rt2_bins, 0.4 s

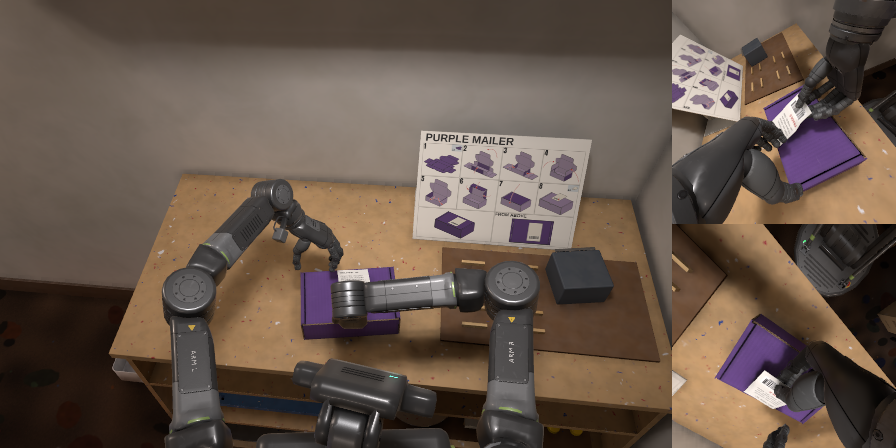R 500 -19 121, 89 -2 -46, -46 1 -89, 0, tips 15 40 124, 20 51 126, 4 50 124, -13 47 122, -27 49 109. L 571 79 144, -19 13 -97, -4 99 14, 66, tips 15 -7 125, 21 -87 125, 4 -87 126, -12 -88 122, -27 -89 109. Base. Camera -199 -12 1241, 63 3 -77, -2 -100 -5

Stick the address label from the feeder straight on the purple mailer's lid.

0 124 128 129 128 128 128 255 128 128 128 128 128 128 128 128 128 128 128 128 128 128 128 126 112 124 128 128 128 80 128 128 128 128 128 128 128 128 128 128 128 128 128 128 128 128 128 128
